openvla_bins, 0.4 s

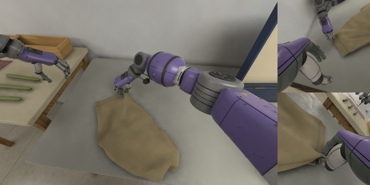R -81 -1 633, -2 56 83, -99 11 -9, 2, tips 16 41 122, 20 58 124, 4 59 124, -13 56 122. L -345 -63 489, 0 64 77, -90 33 -28, 50, tips 15 -14 124, 21 -79 125, 4 -79 125, -13 -79 122. Base. Head 0 50. Camera 516, 0 -64 -77

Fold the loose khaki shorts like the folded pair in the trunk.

121 119 114 128 128 128 1 128 128 128 128 128 128 128 128 128 128 128 128 128 128 128 128 128 128 133 128 128 128 128 128 128 128 128 128 128 128 128 128 128 128 128 128
